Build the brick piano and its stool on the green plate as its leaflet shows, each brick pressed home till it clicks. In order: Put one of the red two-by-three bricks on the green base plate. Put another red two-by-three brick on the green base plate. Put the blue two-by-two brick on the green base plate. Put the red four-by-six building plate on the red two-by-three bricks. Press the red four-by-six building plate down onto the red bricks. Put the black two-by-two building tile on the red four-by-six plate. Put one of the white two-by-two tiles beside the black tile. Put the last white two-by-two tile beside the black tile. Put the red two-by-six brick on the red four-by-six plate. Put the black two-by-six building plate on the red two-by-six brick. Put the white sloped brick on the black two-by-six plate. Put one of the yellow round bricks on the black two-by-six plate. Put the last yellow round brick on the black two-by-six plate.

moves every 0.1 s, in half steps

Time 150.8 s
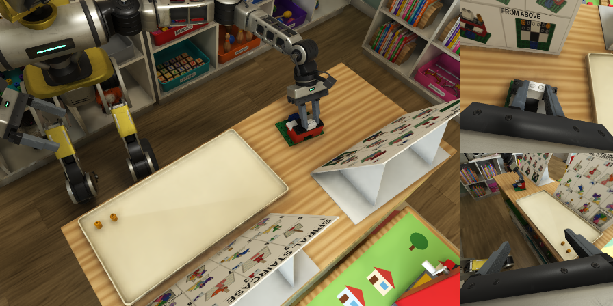C556 R408667374582557506520481404110e320691357 L568707415523585452410499456030e503662490

L500500500500500500510
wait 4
L500500500
hold
hold
L500492500
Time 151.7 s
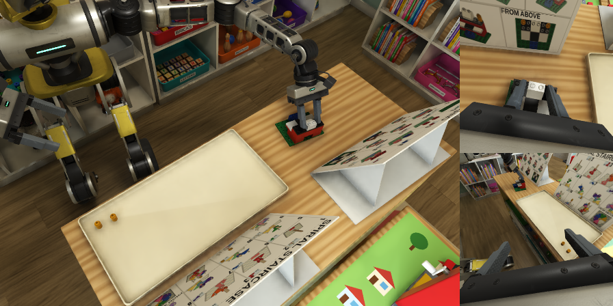C556 R408667374582557506520481404110e320691357 L568707415522585452410499456040e503662490

L500482500
L500474500
L497470499500502500489
L479472488500506500500
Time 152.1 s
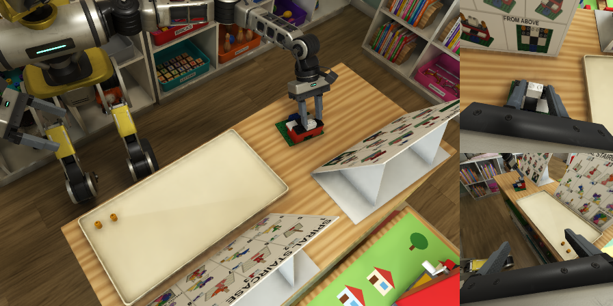C556 R408667374582557506520481404110e320691357 L568702415522585452410499457040e503661490

L459478472499508498500
L438484460497510497500
L422488450495514498500
L414494447496514500500
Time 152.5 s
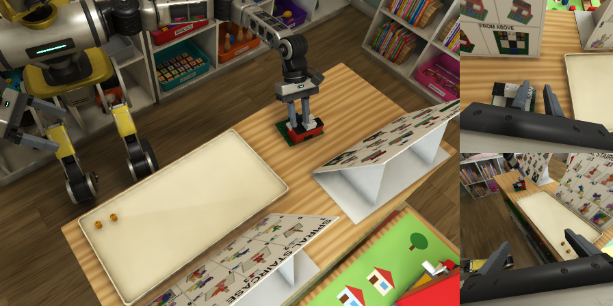C556 R408667374582557506520481404110e320691357 L555698407520583448407500464029e502660493

L412496446496514500500
L412498446496514500500
L414500445496514500500
L414500445496516500500
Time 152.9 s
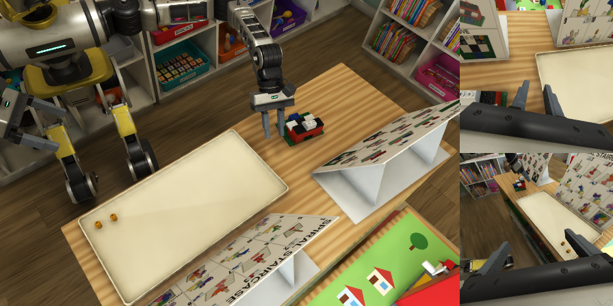C556 R408667374582557506520481404110e320691357 L536697394515581444403500474029e502661492

L412500446496516500500
L412502446496514500500
L412502446496514500500e508502468
L412502446496514500500e507498466
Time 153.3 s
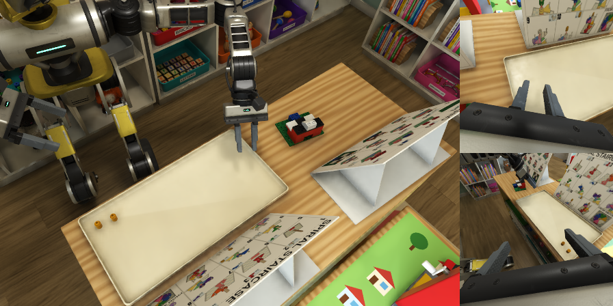C556 R408667374582557506520481404110e320691357 L516698382509580440401499485029e504662486

L414504445496514500500
L414506445496514500500
L413506447496514500500
L413504447496514500500
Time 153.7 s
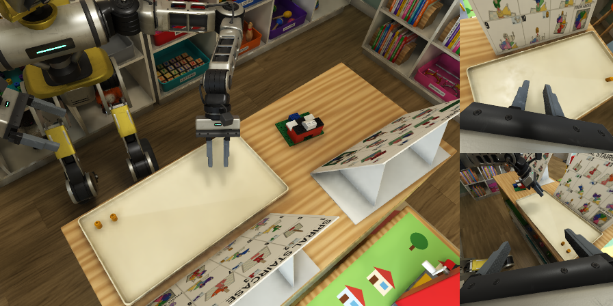C556 R408667374582557506520481404110e320691357 L497699370502577437400500496029e505663476

L412506446494514501500
L412508446494514501500
L413508447496514500500
L413508447496514500500e488504431
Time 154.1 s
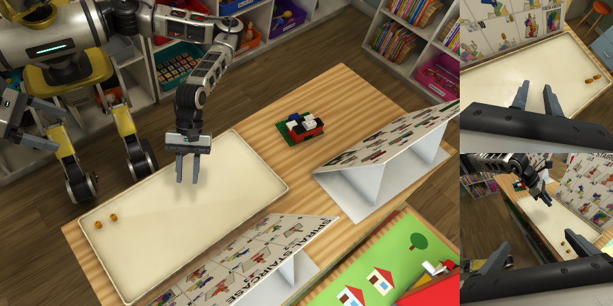C556 R408667374582557506520481404110e320691357 L477700358495575434400500506029e504666462

L413508447496514500500
L414508447494514501500
L413512447495514502500
L413514447496514502500
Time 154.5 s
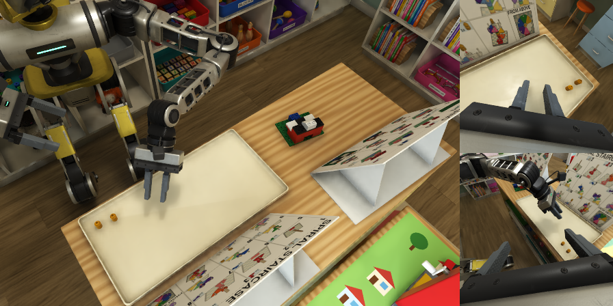C556 R408667374582557506520481404110e320691357 L458703346488572432401499517029e499669446

L413514449496514500500
L419516451494514501500
L424520453495514502500
L437524463496512502500
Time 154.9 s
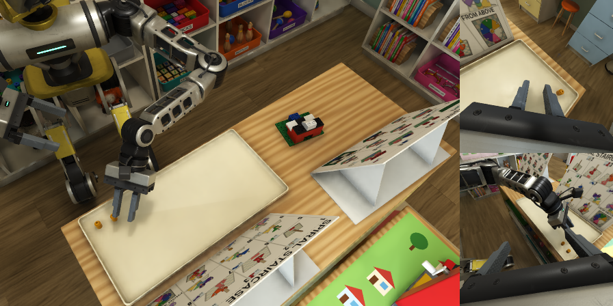C556 R408667374582557506520481404110e320692357 L442706336481570432404500527029e491673432

L454528475496510500500e476510471
L477528488
L494526496
L500520500
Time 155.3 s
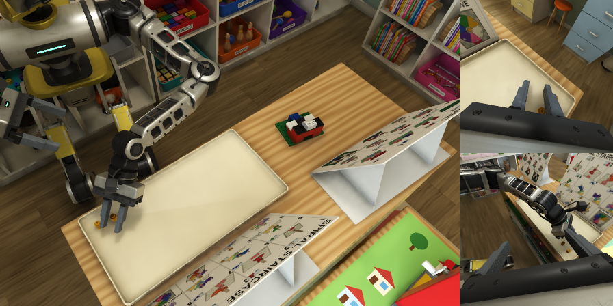C556 R408667374582557506520481404110e320691357 L433712331477569431405500532029e488675428

L503512501
hold
hold
hold
